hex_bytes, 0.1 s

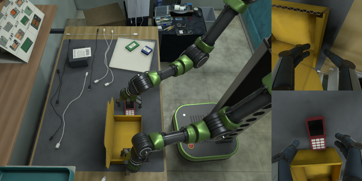R -45 1029 513, 0 100 0, 100 0 0, 96, tips 0 -57 146, 12 57 147, -12 56 146. L -66 1034 213, -37 90 23, 0 25 -97, 36, tips 0 27 145, 12 -25 146, -12 -26 147. Base. Camera 1890, -1 86 51, 100 1 0

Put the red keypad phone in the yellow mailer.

7FC8008138008008003F68008187FD8007E88008007DF7FC800800800800800800BA58008008008008137FF80081B801800800800
